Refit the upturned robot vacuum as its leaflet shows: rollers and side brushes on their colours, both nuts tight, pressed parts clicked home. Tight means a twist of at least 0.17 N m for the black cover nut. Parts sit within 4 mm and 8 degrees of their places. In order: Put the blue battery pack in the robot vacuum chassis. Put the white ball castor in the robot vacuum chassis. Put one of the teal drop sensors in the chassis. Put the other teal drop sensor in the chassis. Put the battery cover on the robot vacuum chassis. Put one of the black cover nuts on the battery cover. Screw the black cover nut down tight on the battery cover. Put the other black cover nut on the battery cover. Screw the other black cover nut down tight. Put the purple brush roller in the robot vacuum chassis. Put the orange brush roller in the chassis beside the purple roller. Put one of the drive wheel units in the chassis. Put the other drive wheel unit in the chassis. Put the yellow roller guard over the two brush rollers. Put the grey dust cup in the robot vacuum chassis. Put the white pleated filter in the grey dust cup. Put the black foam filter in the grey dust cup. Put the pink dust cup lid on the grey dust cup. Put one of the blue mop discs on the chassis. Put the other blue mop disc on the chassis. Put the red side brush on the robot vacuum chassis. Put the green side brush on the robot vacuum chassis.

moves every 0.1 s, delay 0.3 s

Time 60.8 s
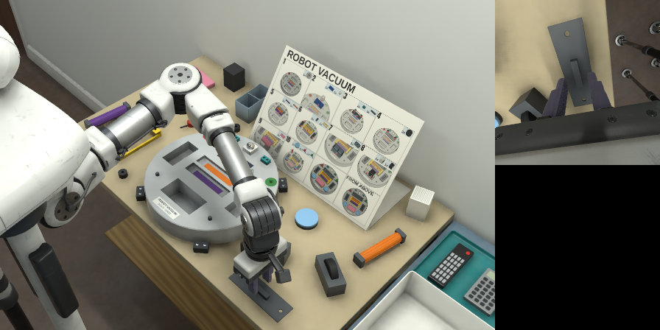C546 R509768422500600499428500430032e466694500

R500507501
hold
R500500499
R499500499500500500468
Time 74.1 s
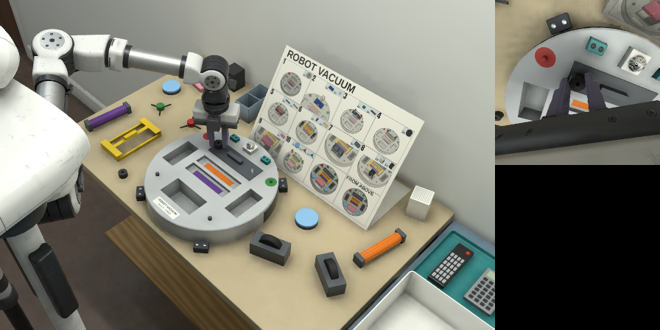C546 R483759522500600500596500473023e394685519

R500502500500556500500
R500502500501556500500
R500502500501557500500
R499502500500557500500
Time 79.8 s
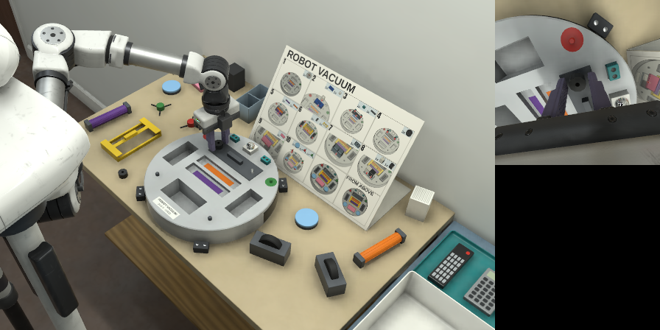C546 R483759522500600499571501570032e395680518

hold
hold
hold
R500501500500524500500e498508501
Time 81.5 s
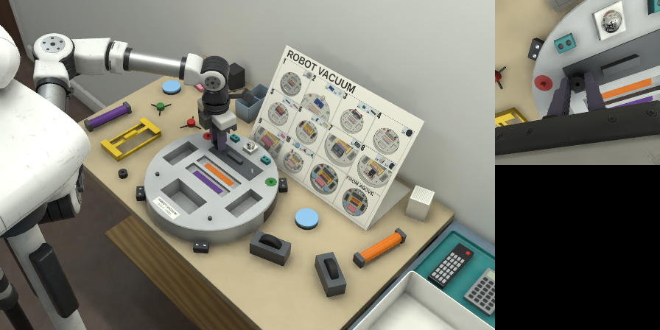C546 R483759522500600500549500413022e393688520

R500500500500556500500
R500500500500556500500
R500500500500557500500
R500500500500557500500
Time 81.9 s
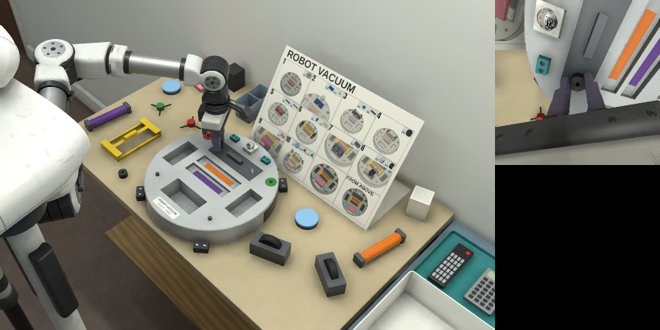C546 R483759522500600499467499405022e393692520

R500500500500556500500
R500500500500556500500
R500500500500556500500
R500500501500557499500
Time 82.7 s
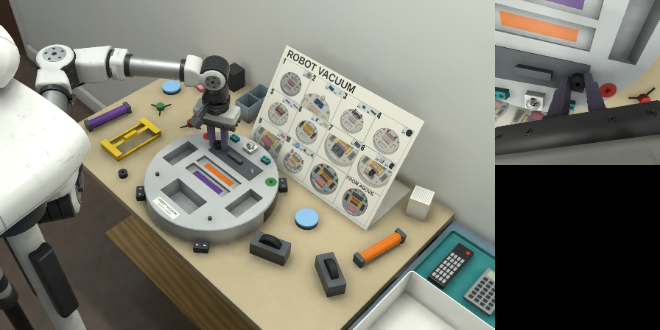C546 R483759522500600499410500544022e393696521

R500500500500533500500
R500500500500512500500
hold
hold
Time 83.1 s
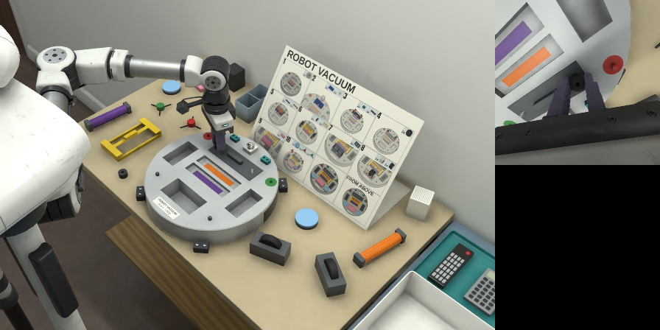C546 R483759522500600499466501594022e393697521

R500499500500500499510
R500499500500496499500
R500499500500476500500e500501500
R500499500500455500500
R500500500500446500500
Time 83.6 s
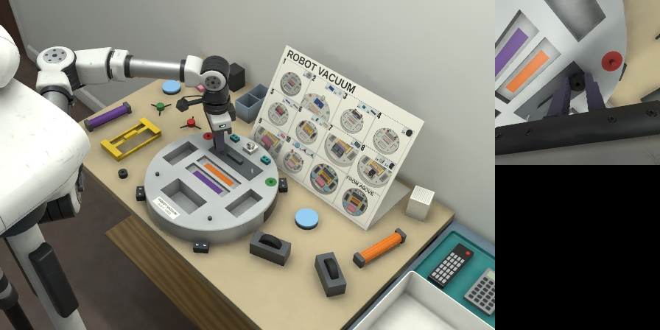C546 R483759522500600499471501596022e393697521

R500500500500444500500
R500500500500443500500
R500500500499443500500
R500500500499444499500
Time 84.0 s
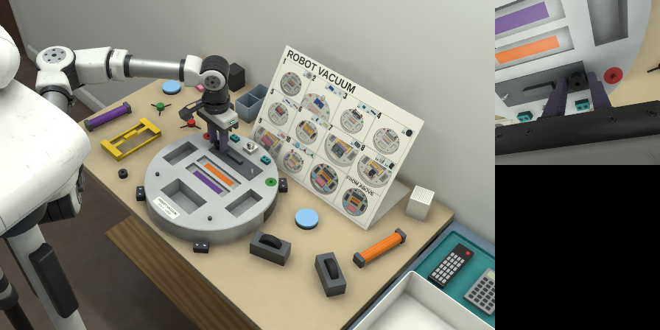C546 R483759522500600499425500566032e393697521

R500500500500444500500e500499500
R500500500500443500500
R501500500500443500500
R500500500500444500500
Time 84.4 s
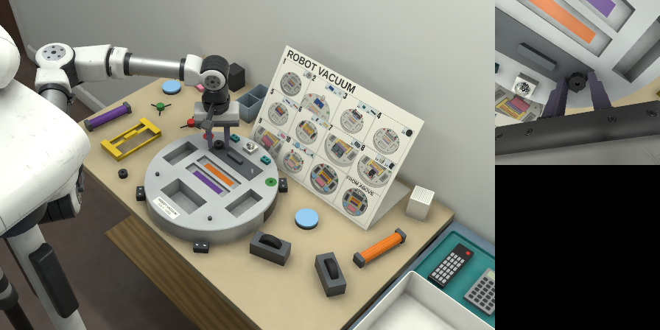C546 R483759522500600499401500488032e393695521

R500500500500444500500
R500500500500443500500
R500500500500443500500
R500500500500444499500
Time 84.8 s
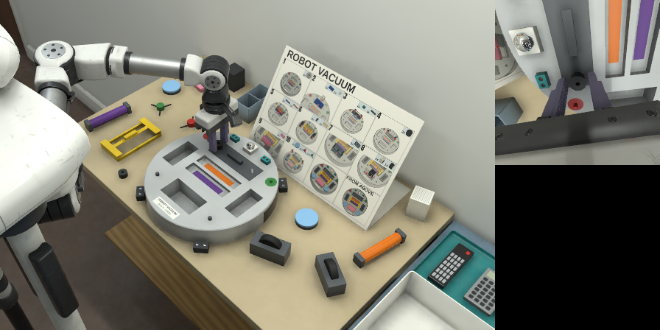C546 R483759522500600499444500417032e393693520

R500500500500444499500
R499500500500444500500
R500500500500443500500
R500500500500443500500
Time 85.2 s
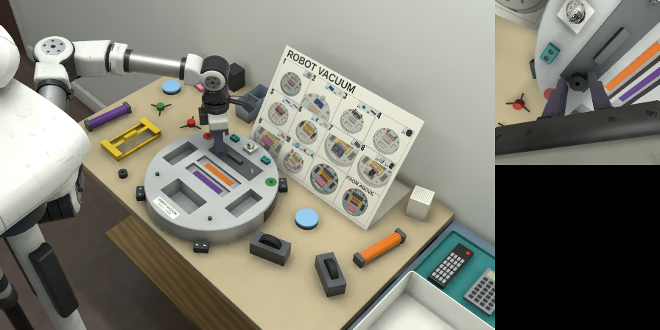C546 R483759522501600500524500403032e393690520

R500499500499444500500
R500499500500444500500
R500500500500443500500e501495499
R500500500500443500500
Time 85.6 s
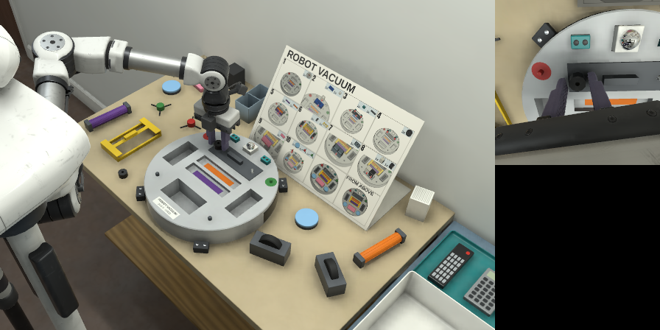C546 R483759522500600500589500454032e394686519

R500500500500444500500
R500500500500444500500
R500500500500447500480
R501500500500467500500
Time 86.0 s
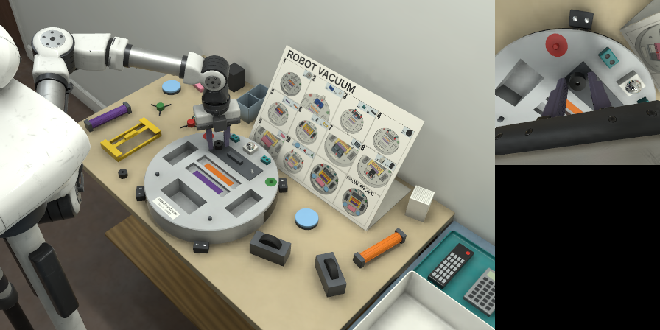C546 R483759522500600500593500536032e394683519

R500501500500488500500
hold
hold
hold
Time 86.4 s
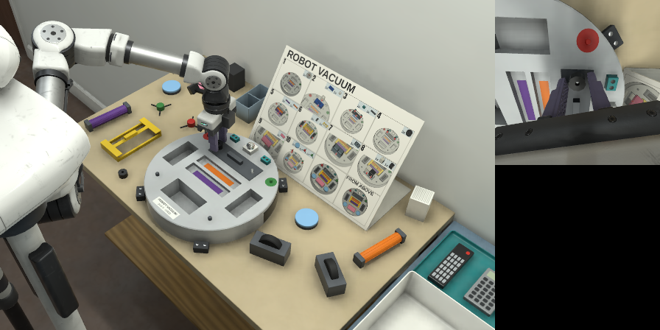C546 R483759522500600500548501588024e396679518

hold
R500501500500524500500
R500501500500547500500
R500501500500556500500
R500501500500557500500
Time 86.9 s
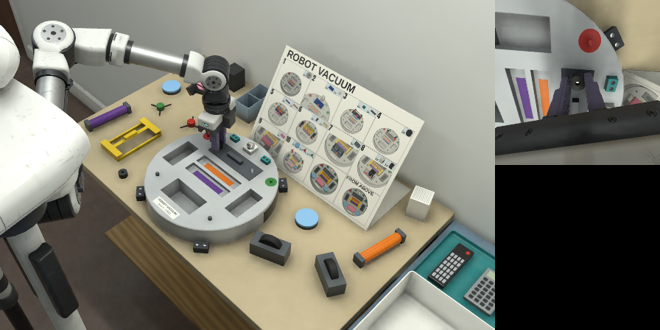C546 R483759522500600499546501589022e395679518

R500501501500557500500
R500501501500557500500
R500501500500557500500
R500501500500557500500
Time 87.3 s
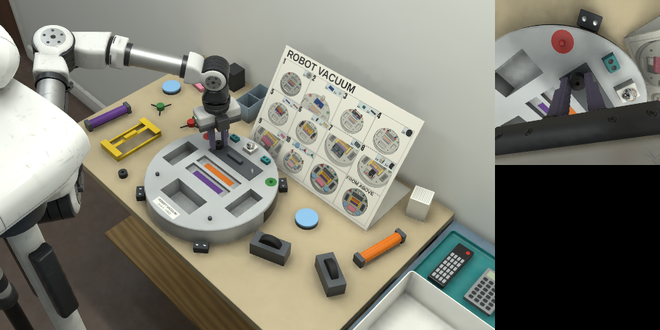C546 R483759522500600500595500532022e395683519

R500501500500557500500
R500501500500557500500
R500501501500557500500e499513502
R500501500500557500500
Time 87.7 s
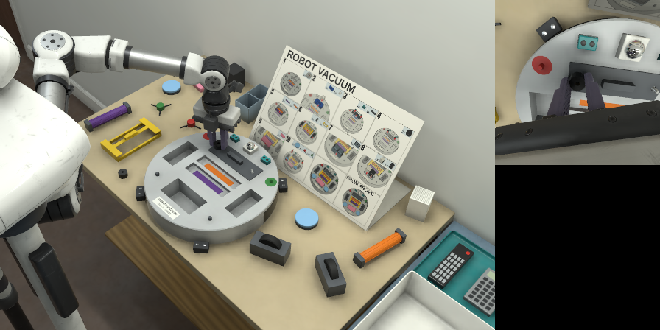C546 R483759522500600500587500450022e394686519

R500501500500557500500
R500501500500556500500
R500501500500556500500
R500501500500557500500
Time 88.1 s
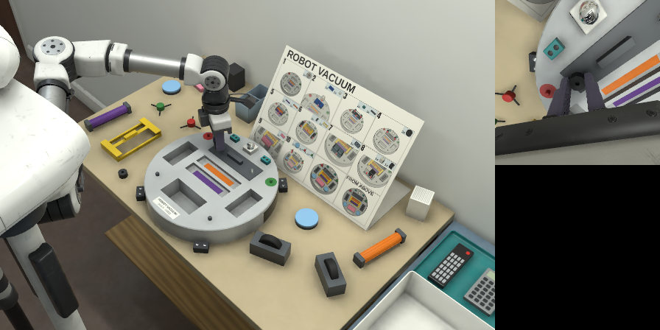C546 R483759522500600499520499402022e393691520

R500501500500557500500
R500501500500556500500
R500501500500556500500
R500501500500557500500
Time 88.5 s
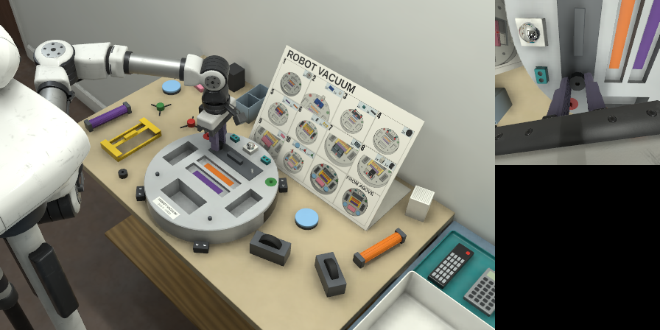C546 R483759522500600499440499420022e393693520

R500501500500557500500
R500501500500557500500
R500501500500557500500
R500501500500556500500
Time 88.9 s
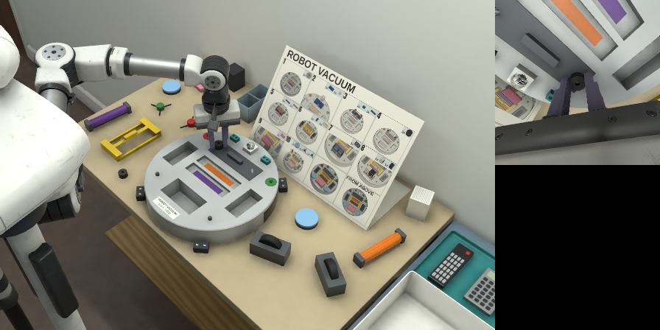C546 R483759522500600499400500492022e393695521

R500500500500556500500
R500500500500553500500
R500500500500533500500
R500500500500512500500
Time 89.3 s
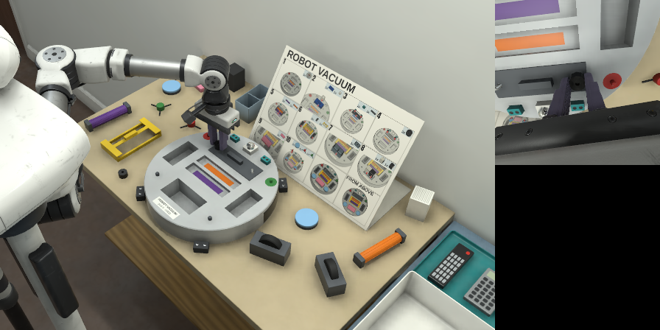C546 R483759522500600499428501569022e393696521

hold
hold
R500500500500500500510
R500499500500496500500
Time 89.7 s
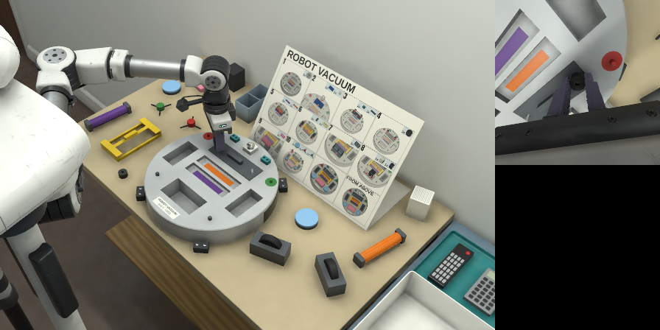C546 R483759522500600499470501596022e393697521

R500499500500476500500e499502500
R500499500500455500500
R500500500500446500500
R500500500500444500500
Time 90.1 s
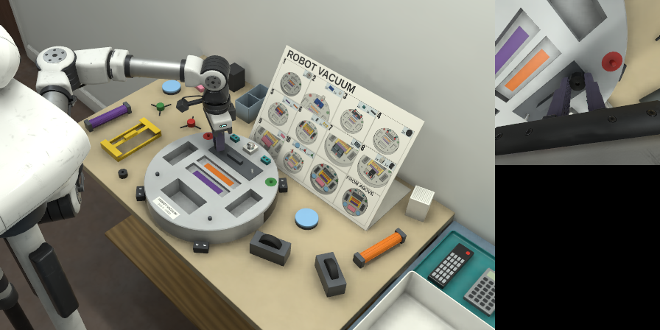C546 R483759522500600499464501593024e393697521

R500500500500443500500
R500500500500443499500
R500500500500444499500
R500500500499444500500
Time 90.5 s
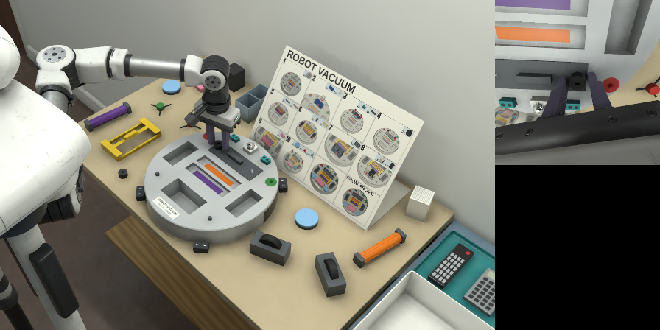C546 R483759522500600499408500539032e393696521

R500500500499443500500
R500500500500443500500e500498500
R500500500500444500500
R500500500500444500500
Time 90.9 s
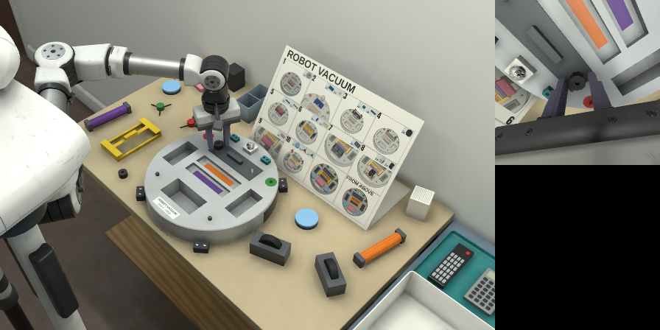C546 R483759522500600499410500457032e393694520

R500500500500443500500
R500500500500443500500
R500500500500444500500
R500500500500444499500
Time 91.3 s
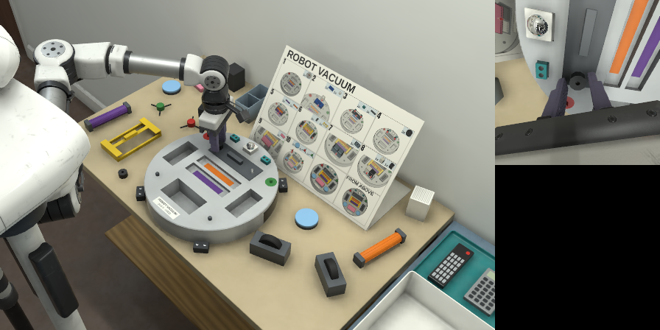C546 R483759522500600500472500404032e393692520

R500500500500444499500
R500500500500443500500
R500500500500443500500
R500500500500444500500
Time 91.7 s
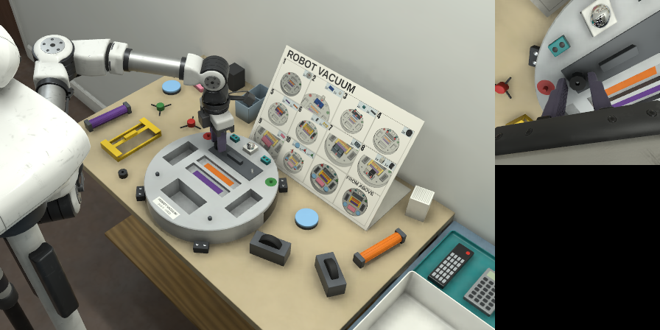C546 R483759522501600500553500415032e393689520

R500500500500444500500
R500499500499443500500
R500499500499443500500
R500500500500444500500e501493498
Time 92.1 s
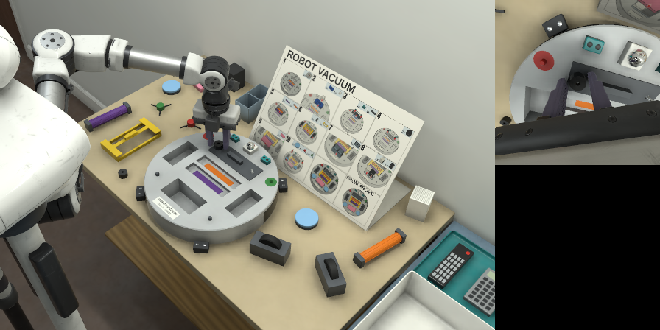C546 R483759522500600500599500484032e394685519

R500500500500444500500
R500500500500447500480
R500501500500467500500
R500502500500488500500
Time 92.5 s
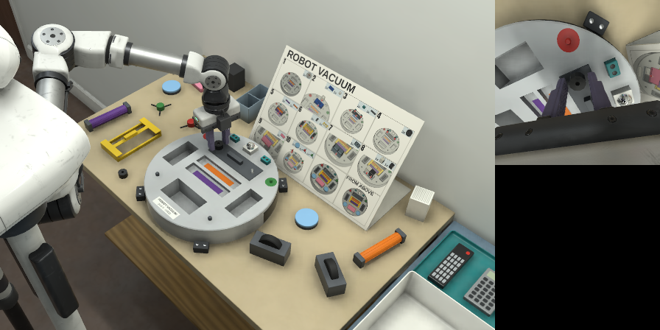C546 R483759522500600499578501563032e395681518

hold
hold
hold
hold
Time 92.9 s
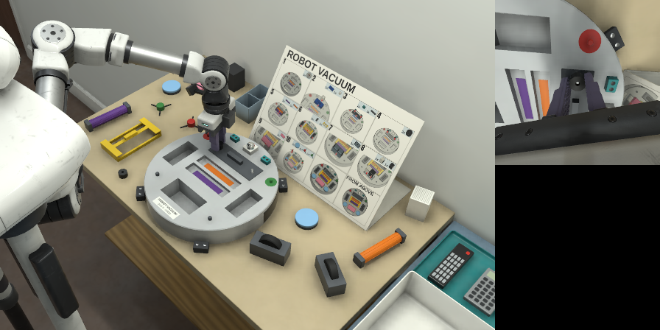C546 R482759522500600499546501589023e395679518

R500501500500524500500
R500501500500547500500
R500501500500556500500
R500501500500557500500
R500501500501557500500
R500501500501557500500
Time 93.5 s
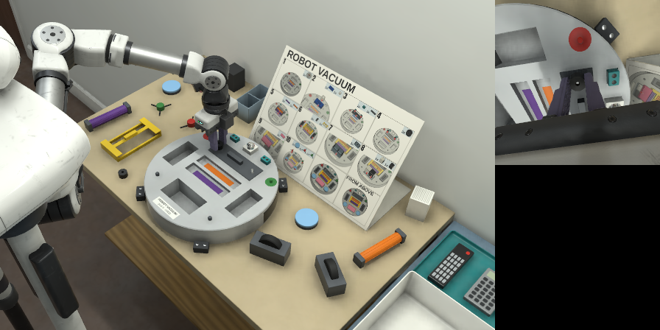C546 R483759522500600499573501568022e395680518

R500501500500557500500
R500501500500557500500
R500501500500556500500
R500501500500556500500
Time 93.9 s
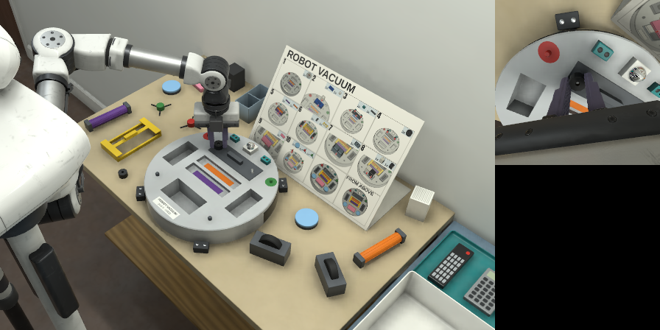C546 R483759522500600500600500490022e394684519

R500501500500557500500
R499501500500557500500
R499501500501556500500e499512502
R499501500501556500500
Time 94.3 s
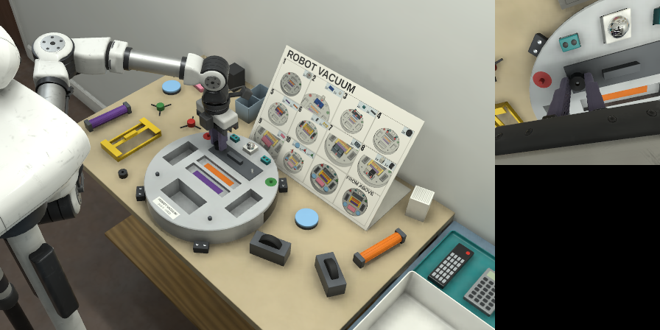C546 R483759522500600499559499419022e393688520

R499501500500557500500
R500501500500557500500
R500501500500556500500
R499501501501556500500
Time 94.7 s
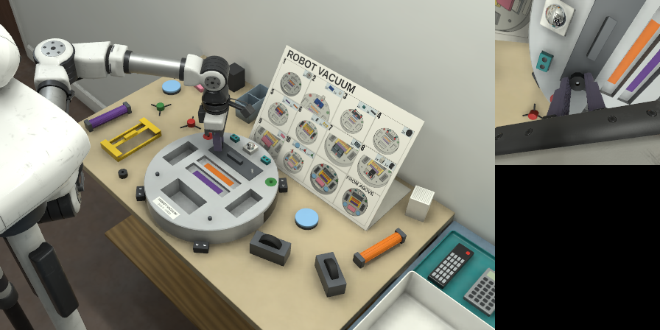C546 R483759522501600499479500402022e393692520

R499501501501557500500
R500501501500557500500
R500501501500556500500
R500501501501556500500
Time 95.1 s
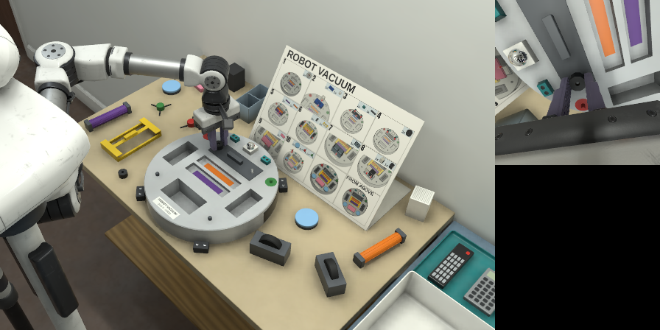C546 R483759522500600499413500451022e393694521

R500501501501556500500
R500501501500557500500
R500501501500557500500e499506500
R500501501500553500500
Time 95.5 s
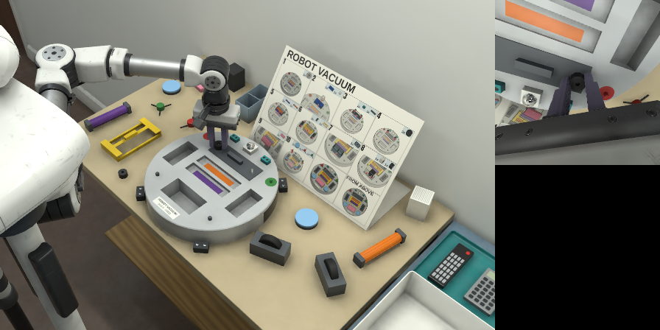C546 R483759522500600499406500533022e393696521

R500500501500533500500
hold
hold
hold
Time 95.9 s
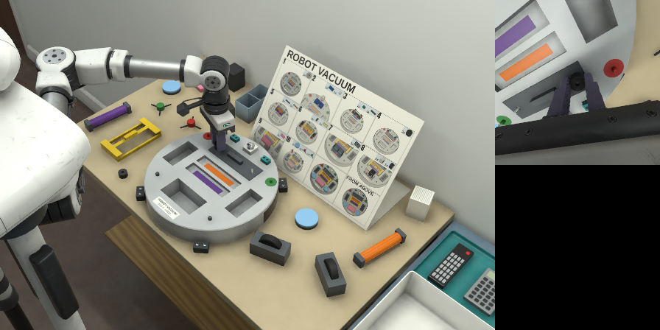C546 R483759522500600499460501592022e393698521

R500500500500500500510
R500499500500496500500
R500499500500476500500
R500499500500455500500
R500499500500446500500
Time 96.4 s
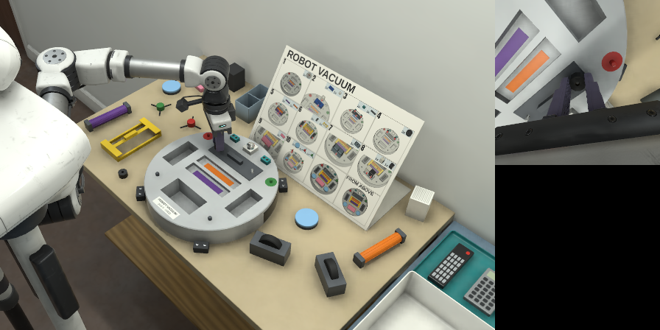C546 R483759522500600499470501595022e393698521

R500500500500444500500e499498500
R500500500500443500500
R501500500500443500500
R501501500500444500500
